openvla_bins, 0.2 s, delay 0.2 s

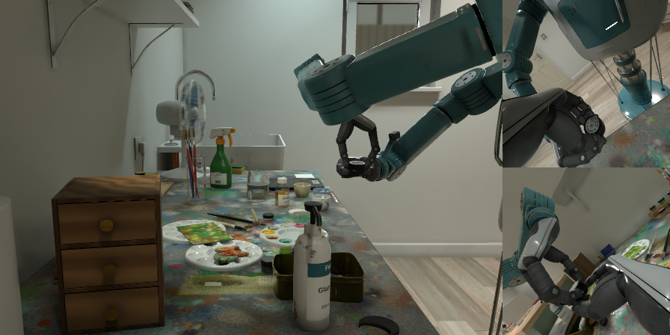R 239 10 1029, -13 17 -98, -99 -2 13, 16, tips 15 26 124, 15 69 125, 7 45 63. L 239 -12 1026, -2 99 13, -100 -1 -8, 27, tips 16 -24 124, 27 -67 125, 7 -64 124. Camera 1122, 0 -99 -17

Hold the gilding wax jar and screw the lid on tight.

128 128 128 128 128 128 4 128 126 128 128 128 128 128 127 130 128 128 128 128 128 128 31 128 128 128 128 128 128 128 128 128
